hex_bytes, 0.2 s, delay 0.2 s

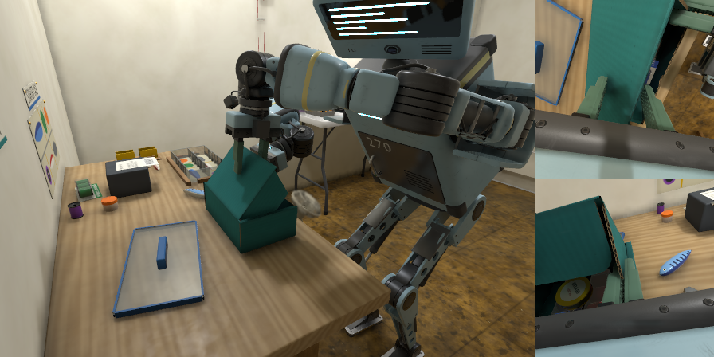R -81 295 739, -84 24 -49, -51 -2 86, 2. L -43 247 646, -11 99 -6, 86 12 50, 47. Base. Camera 390, 0 39 92, 100 1 0

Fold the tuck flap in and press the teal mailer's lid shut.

80080180080E8097F7DE7800800800800800800983800800800
